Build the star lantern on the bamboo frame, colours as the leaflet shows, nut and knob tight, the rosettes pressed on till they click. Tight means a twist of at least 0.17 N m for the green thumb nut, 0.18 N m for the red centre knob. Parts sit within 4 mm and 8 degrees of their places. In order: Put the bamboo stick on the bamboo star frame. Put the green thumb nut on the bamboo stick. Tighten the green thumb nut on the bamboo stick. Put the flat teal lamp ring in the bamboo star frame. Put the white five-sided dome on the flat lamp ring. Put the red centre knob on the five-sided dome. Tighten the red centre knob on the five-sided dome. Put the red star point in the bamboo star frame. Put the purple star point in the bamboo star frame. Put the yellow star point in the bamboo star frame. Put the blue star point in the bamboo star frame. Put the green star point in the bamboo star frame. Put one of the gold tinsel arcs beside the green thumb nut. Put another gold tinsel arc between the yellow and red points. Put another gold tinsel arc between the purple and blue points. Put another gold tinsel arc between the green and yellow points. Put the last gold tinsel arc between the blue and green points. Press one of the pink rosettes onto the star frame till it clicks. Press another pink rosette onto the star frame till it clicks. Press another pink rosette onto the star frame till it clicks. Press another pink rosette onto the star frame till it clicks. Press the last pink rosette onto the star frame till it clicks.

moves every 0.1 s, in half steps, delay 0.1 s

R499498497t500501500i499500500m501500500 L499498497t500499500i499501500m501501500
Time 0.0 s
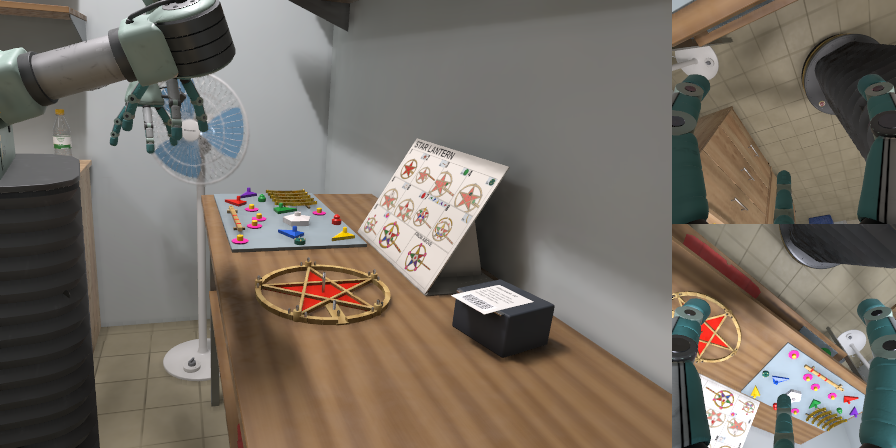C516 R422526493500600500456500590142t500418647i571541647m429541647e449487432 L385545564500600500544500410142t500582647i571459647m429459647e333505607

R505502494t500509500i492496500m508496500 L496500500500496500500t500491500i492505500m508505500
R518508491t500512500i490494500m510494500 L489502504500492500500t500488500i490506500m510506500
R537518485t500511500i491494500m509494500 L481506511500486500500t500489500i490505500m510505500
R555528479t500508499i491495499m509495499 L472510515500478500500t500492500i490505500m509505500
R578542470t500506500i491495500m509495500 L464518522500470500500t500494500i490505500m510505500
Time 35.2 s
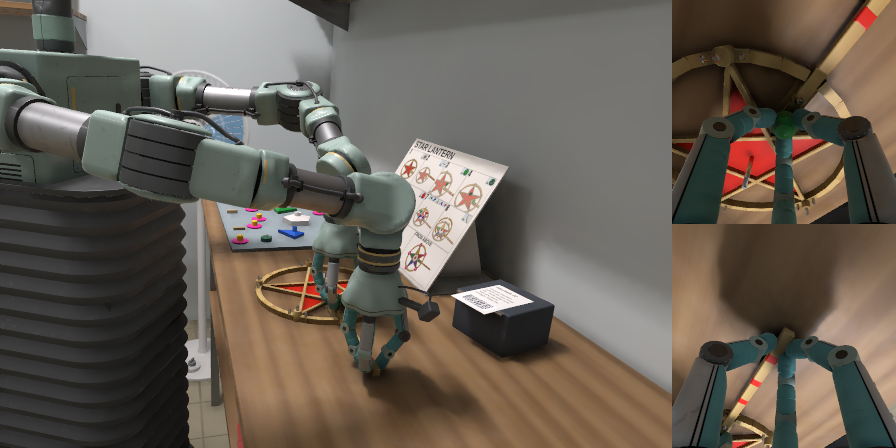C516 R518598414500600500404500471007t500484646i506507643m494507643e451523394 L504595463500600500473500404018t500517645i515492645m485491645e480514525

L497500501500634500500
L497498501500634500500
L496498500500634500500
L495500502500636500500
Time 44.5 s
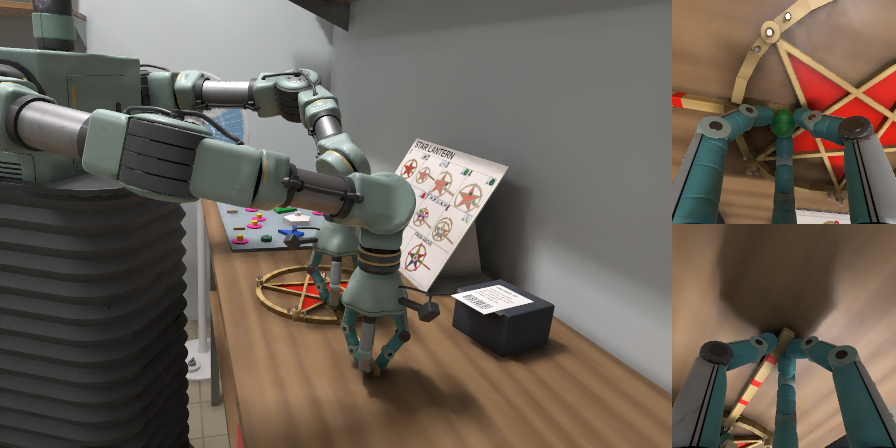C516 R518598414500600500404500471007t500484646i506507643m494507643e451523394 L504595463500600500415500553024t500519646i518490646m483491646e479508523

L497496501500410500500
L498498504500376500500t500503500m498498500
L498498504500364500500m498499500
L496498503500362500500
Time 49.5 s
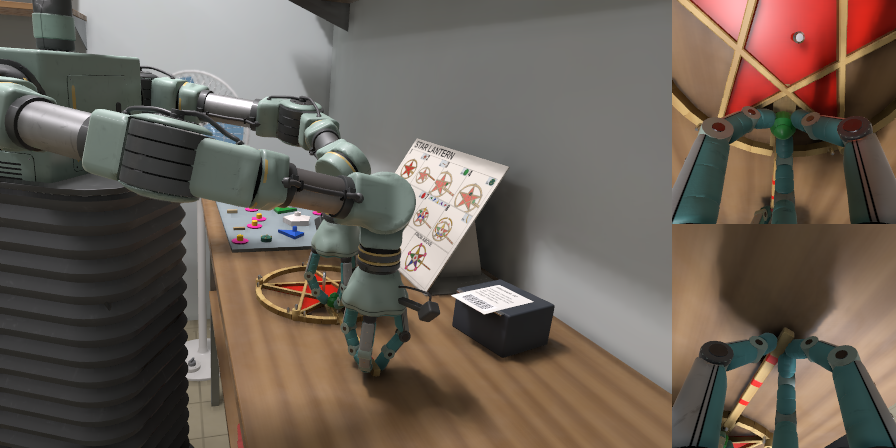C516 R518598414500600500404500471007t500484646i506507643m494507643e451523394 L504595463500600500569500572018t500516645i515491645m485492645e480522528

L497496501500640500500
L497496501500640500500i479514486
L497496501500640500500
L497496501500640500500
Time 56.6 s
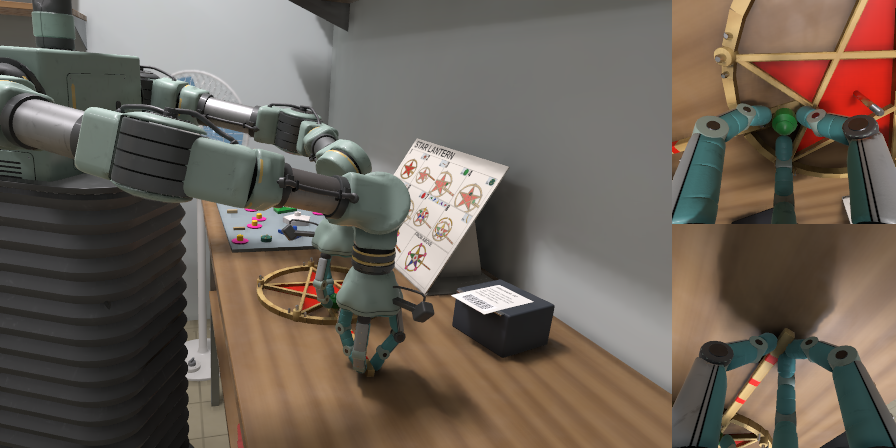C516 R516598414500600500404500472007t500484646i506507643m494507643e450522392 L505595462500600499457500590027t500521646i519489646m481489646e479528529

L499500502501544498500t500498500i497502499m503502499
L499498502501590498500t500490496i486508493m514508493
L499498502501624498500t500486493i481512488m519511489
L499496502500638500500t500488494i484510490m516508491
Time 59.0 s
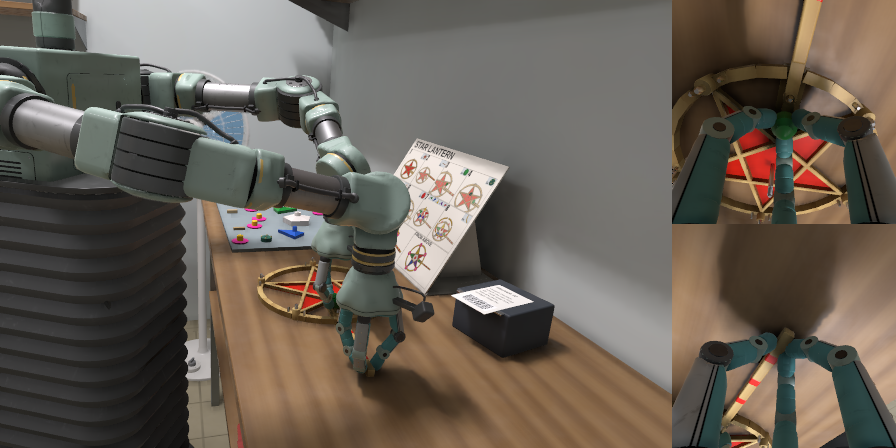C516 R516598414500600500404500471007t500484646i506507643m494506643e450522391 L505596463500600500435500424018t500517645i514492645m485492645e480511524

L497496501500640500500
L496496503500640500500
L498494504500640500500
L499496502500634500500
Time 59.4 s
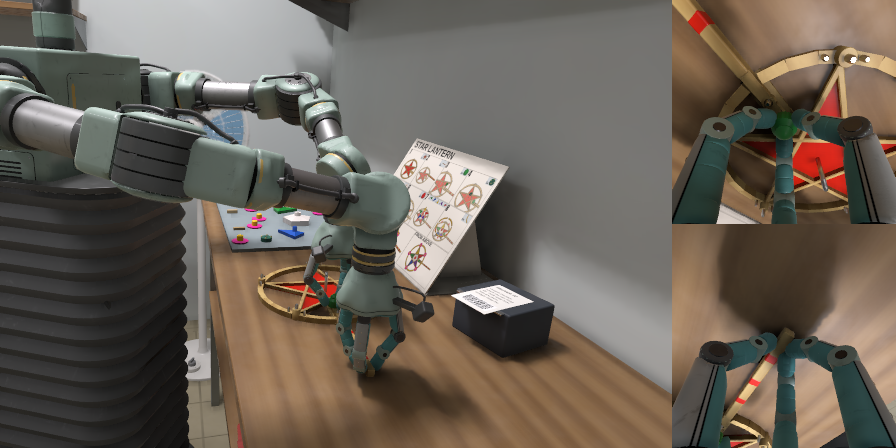C516 R516598414500600500404500471007t500484646i506507643m494506643e450522391 L504596463500600500400500495018t500517645i514492645m485492645e479510523

L499496502500596500500
Lt500487493i483511490m519509489
L496496503501516498500t500490495i487509493m516506492
hold
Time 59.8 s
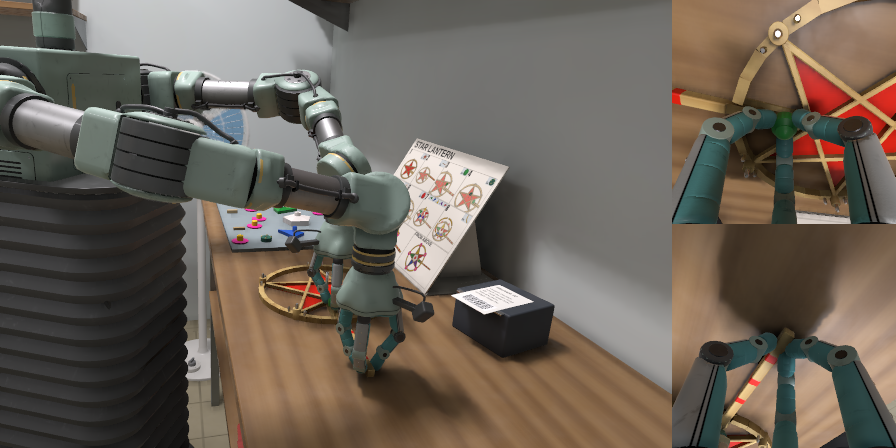C516 R516598414500600500404500472007t500484646i506507643m494506643e450522391 L505596463500600500416500554018t500517645i514491645m485492645e479509523

Lt500489495
L497496501500500500500t500488494i486510491m517508490
Lt500486493i484511490m519509489
Lt500485492i481512488m521510487
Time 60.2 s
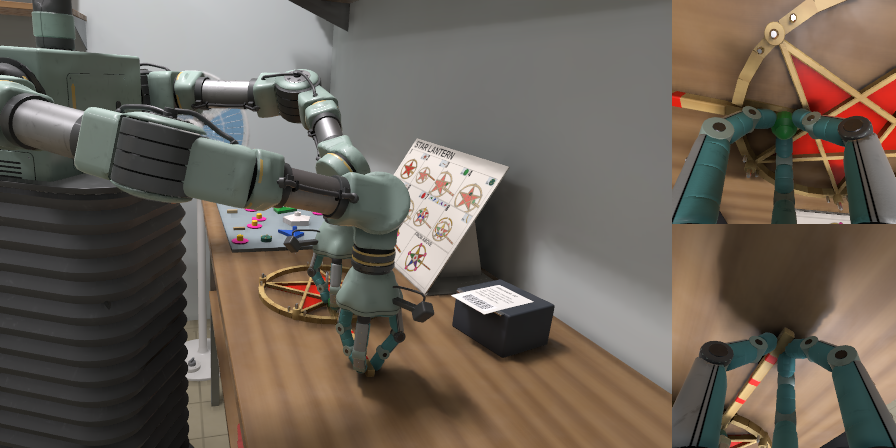C516 R516598414500600500404500471007t500484646i506507643m494506643e450522391 L505596463500600500416500555018t500517645i514491645m485492645e479509523

Lt500488494i485510491m517508490
L498492504t500496498i495503497m506503497
L498488504t500501500i501500500m499500500
Lt500502500i502499500m498499500
L498490504500492500500t500503500i502499500m498498500
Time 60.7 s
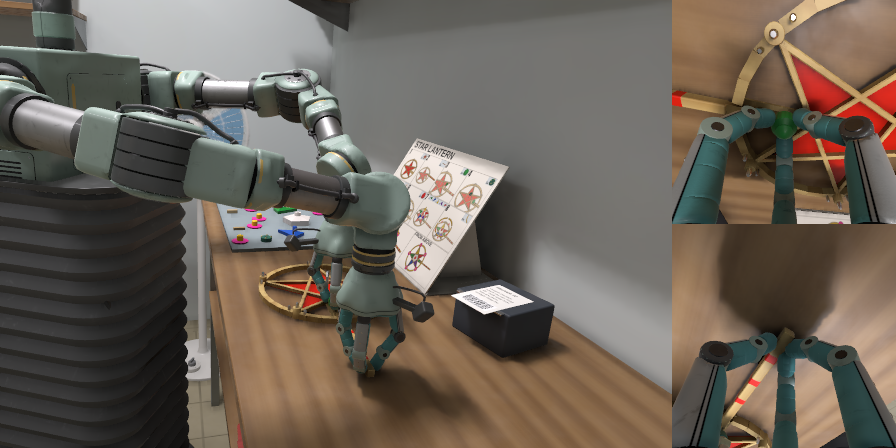C516 R516598414500600500404500472007t500484646i506507643m494506643e450522391 L505595463500600500416500555022t500519645i516491646m483491646e479508523

L498494504500454500500
L498496504500410500500m499499500
R495498502 L497498501500376500500
R493498501 L497498501500364500500
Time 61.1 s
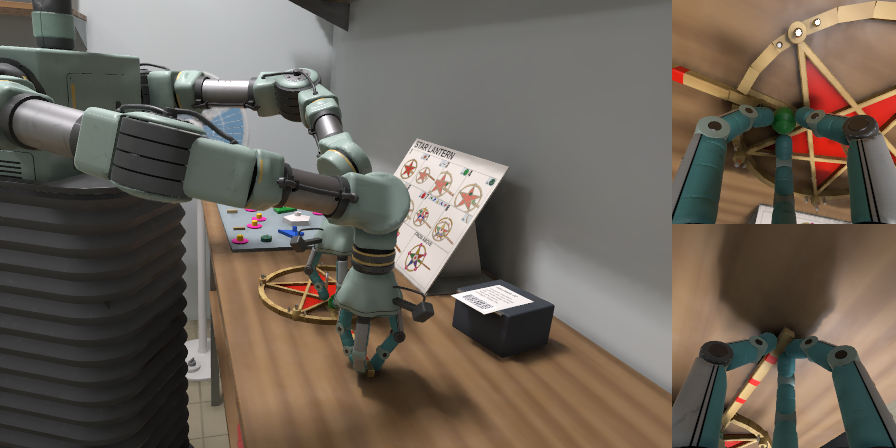C516 R516598414500600500404500472007t500484646i506507643m494506643e450522391 L505594463500600500404500527026t500521645i517490645m482489646e479508523

R491498500 L497498501500360500500t500501500i502499500m499499500
R491496500 L496496503500360500500t500502501i503498501m498499501
R491496500 L498496504498360499500t500502501e502518505
L498496504498360499500t500502501i502499501
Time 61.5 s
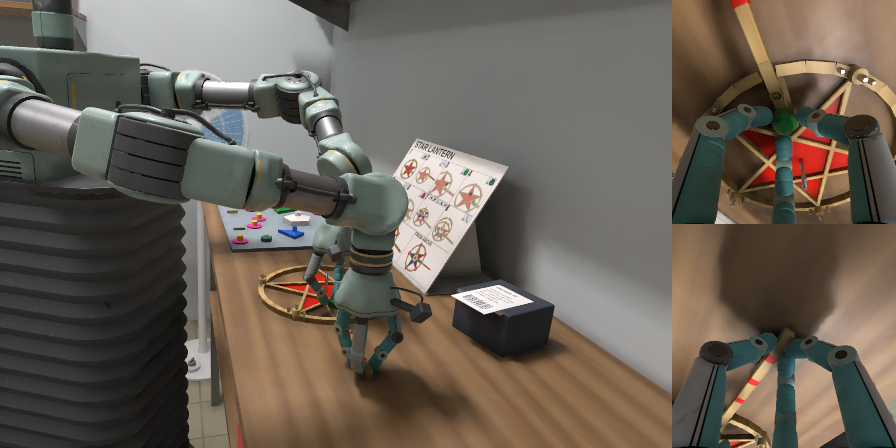C516 R515598414500600500404500472007t500484646i506507643m494506643e450522391 L505594463500600500414500449029t500522646i519489646m480489646e479509524

R493496501 L498498504498360499500m499499500
L497498501500360500500
L497498501500360500500t500501500
L497498501500360500500
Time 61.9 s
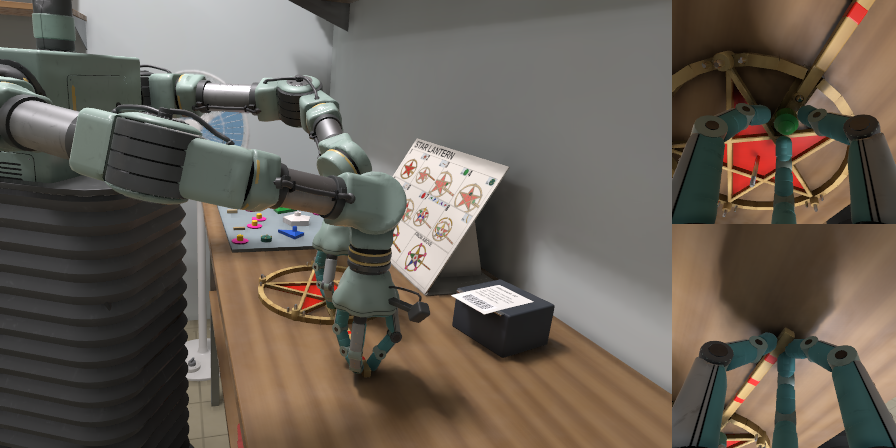C516 R514598414500600500404500472007t500484646i506507643m494506643e449522390 L505594463500600500479500402031t500524646i520488647m479488647e480511525

L497496501500360500500
Rm509492493 L496498503500360500500
L497498501500360500500
L496498503500360500500
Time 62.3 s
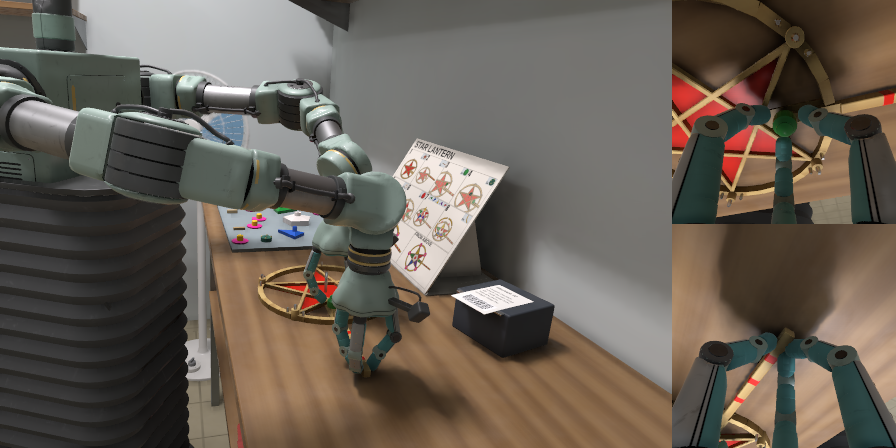C516 R514598414500600500404500472007t500484646i506507643m494506643e449522390 L505594463500600500557500418032t500524646i520488647m479488647e480513526

Re503504508 L497498501500360500500e499526502
L497496501500360500500
L499498502500360500500i501500500
L499496502500360500500
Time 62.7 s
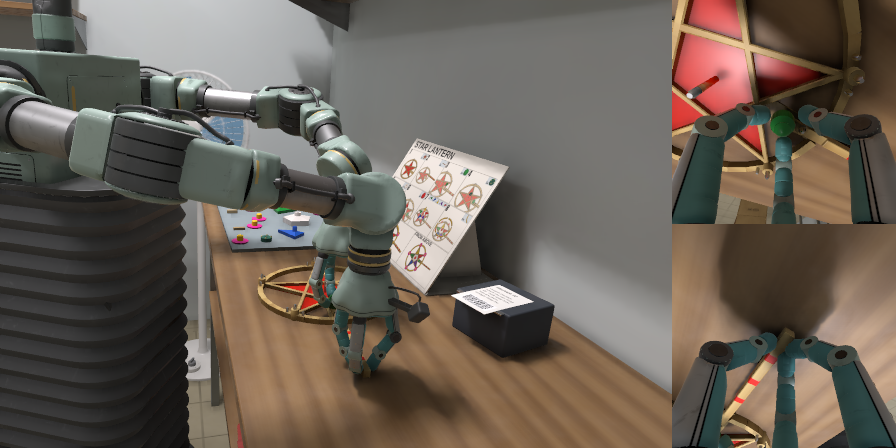C516 R514598414500600500404500472006t500484646i506507643m494506643e449522390 L505594463500600500599500485032t500524646i520488647m479488647e480516527

L498498504500360500500
L496496503500360500500
L497498501500360500500
L497498501500360500500
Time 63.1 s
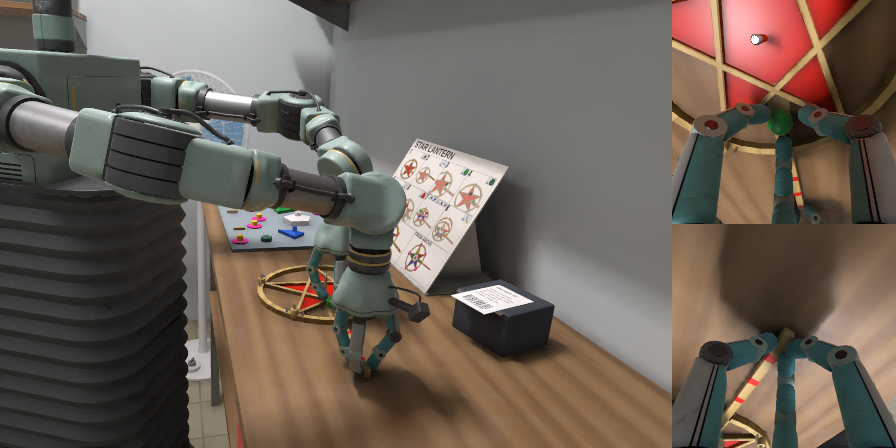C516 R514598414500600500404500472006t500484646i506507643m494506643e449522390 L505594463500600500578500562033t500524646i521488647m479488647e480519527

L497498501500360500500
L497498501501360498500
L496498503500360500500
L497496501498366499500
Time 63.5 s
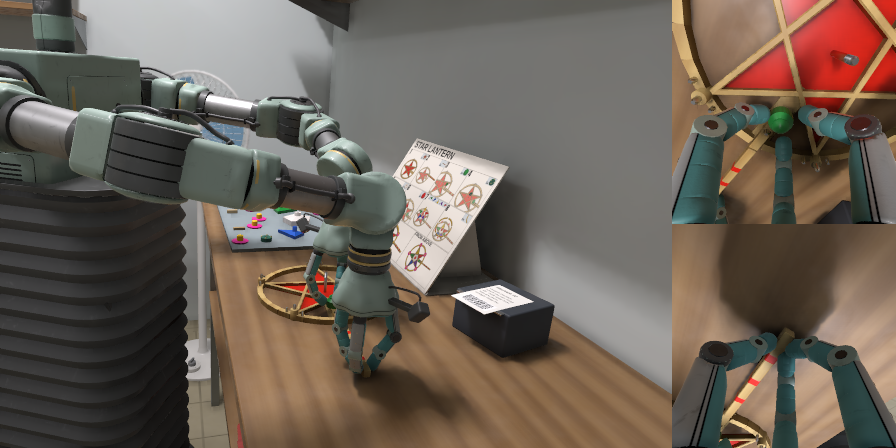C516 R514598414500600500404500472006t500484646i506507643m494506643e449522390 L505594463500600500508500600033t500524646i521488647m479488647e480523528

L498496504498404499500
hold
L499498502
hold
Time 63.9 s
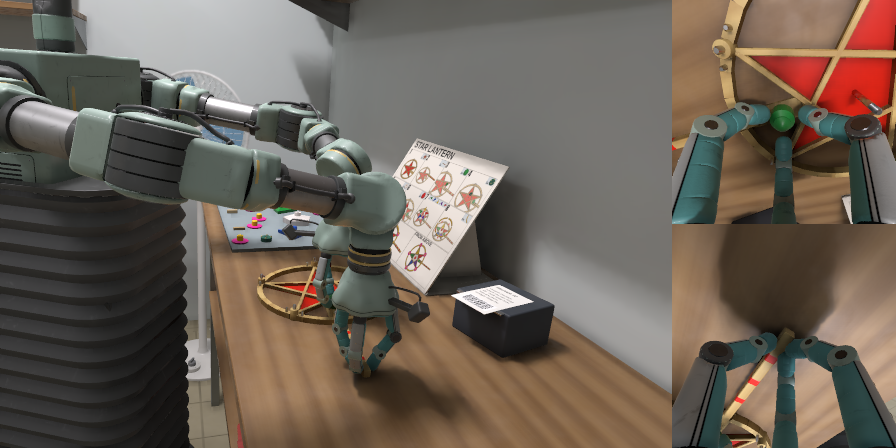C516 R514598414500600500404500472006t500484646i506507643m494506643e449522390 L505594463500600500457500590033t500524646i521488647m479488647e480526529

L497498501500500500500
Lt500496500i496502500m503502500
L495500502m504503500
L491504500t500496500i496502500m504503500
L491506500t500496500i500500499m504503500
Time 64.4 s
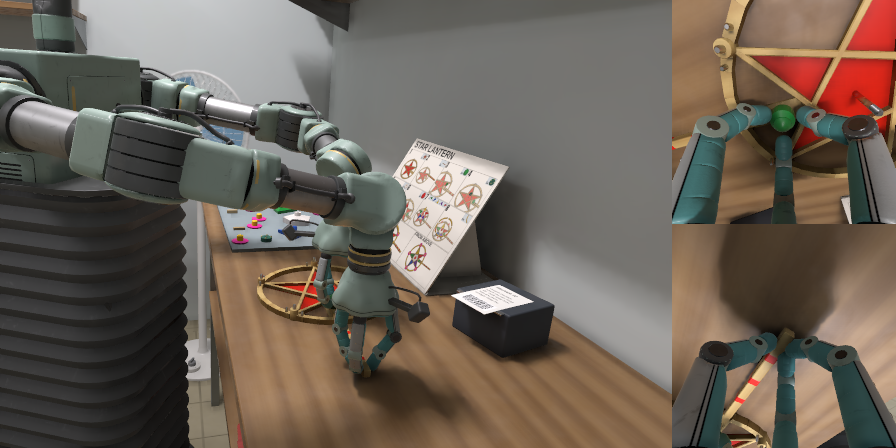C516 R514598414500600500404500472006t500484646i506507643m494506643e449522390 L505594463500600500457500590028t500522646i519489647m481489647e480526529

L493504501500504500500t500499500i498501499m501501499
L497500501500522500500t500493497i489506495m510505495
L497498501500546500500t500490495i485509493m514508492
L497498501500562500500t500490495i486509492m514508492
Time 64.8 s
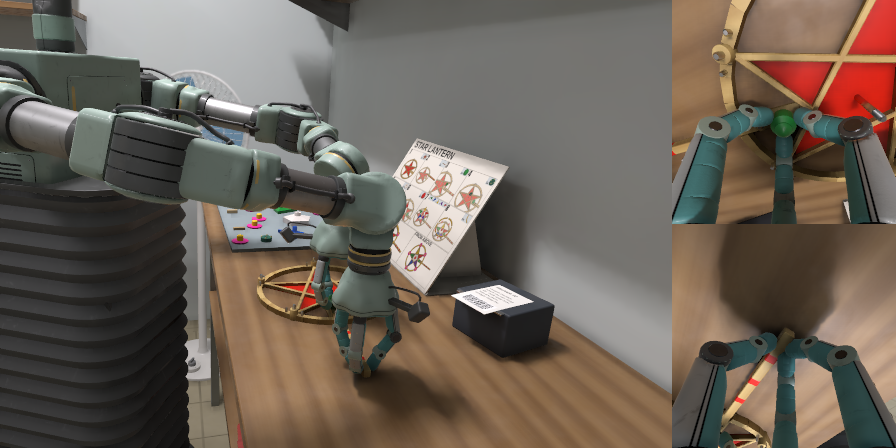C516 R514598414500600500404500472006t500484646i506507643m494506643e449522390 L504596463500600500459500591021t500519646i517490646m484491646e480527529

L496496503500568500500t500488494i484510491m516508491
L496496503500570500500t500486493i482512489m519509489
L499496502500570500500
L499496502500570500500
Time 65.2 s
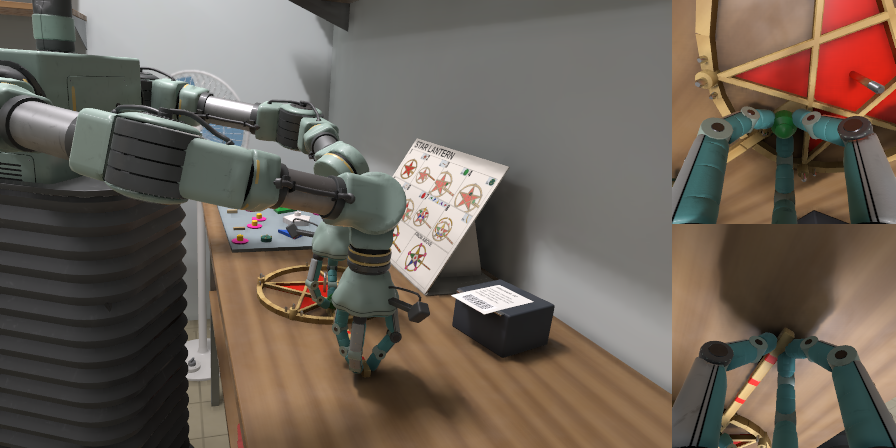C516 R514598414500600500404500471006t500484646i506507643m494506643e449522390 L504596463500600500496500600018t500517645i514490645m485492645e480525528

L499496502501570498500
L497496501501570498500
L496496503500570500500i483513489
L496496503500570500500
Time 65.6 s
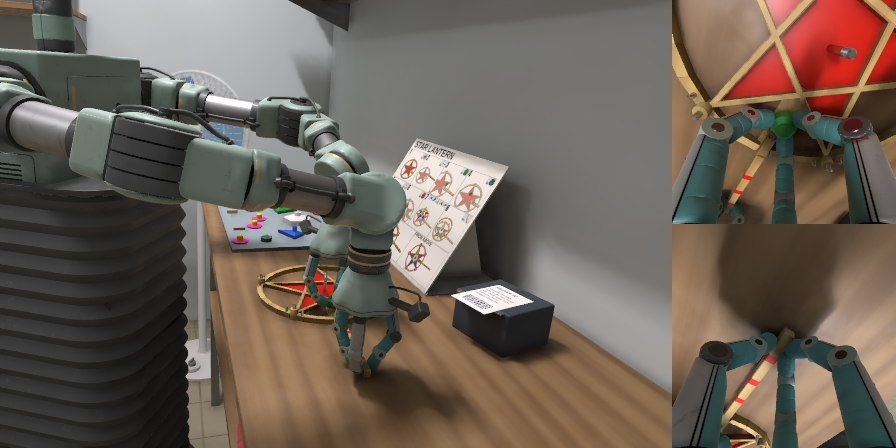C516 R514598414500600500404500471006t500484646i506507643m494506643e449522390 L504596463500600500536500593018t500517645i514490645m485493645e480523528

L499496502500570500500
L499496502500570500500
L499496502500570500500
L497496501500570500500
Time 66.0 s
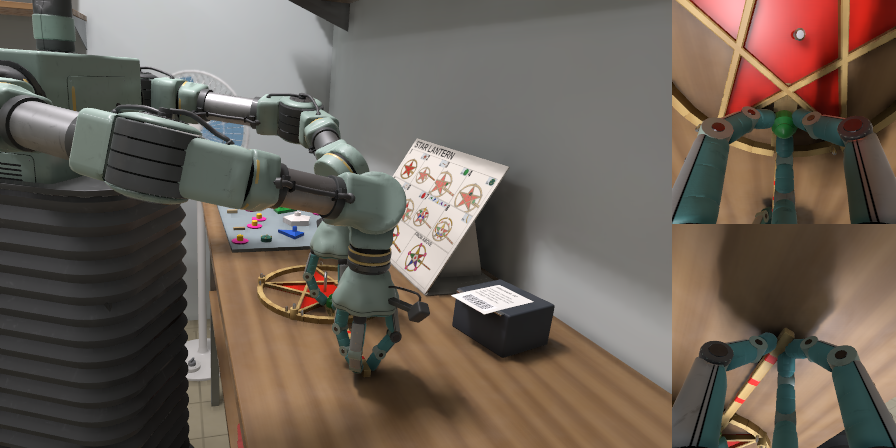C516 R514598414500600500404500471006t500484646i506507643m494506643e449522390 L504596463500600500571500571018t500517645i514491645m485492645e480521527

L496496503500570500500
L496496503500570500500
L496496503500570500500
L497496501501570498500
